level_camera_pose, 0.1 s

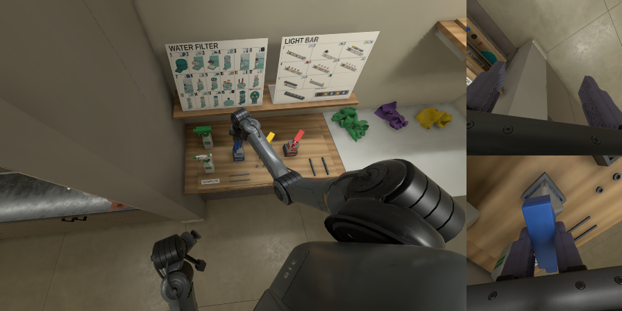R 30 820 475, 0 100 0, 90 0 -43, 28. L -173 737 -35, 0 100 0, -64 0 -77, 94. Base. Head -50 65. Camera 1885, 0 90 43, 100 0 0
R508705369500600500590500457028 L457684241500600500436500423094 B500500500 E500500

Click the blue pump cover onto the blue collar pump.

R508704369500600500590500457039
